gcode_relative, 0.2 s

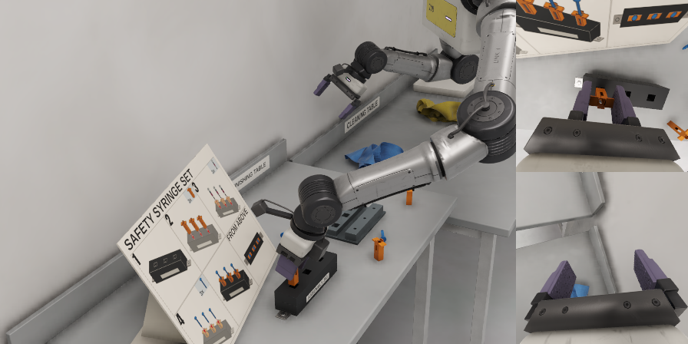R 314 -238 151, 67 0 -74, 58 -62 52, 94. L 541 494 92, 30 -24 -92, -62 -79 1, 34. Base. Camera 682 1614 837, -7 -90 -43, -99 10 -5

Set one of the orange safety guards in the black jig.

T2 G91 G1 X0.0 Y0.0 Z-5.0 A-0.1 B0.2 C0.1 S28.6
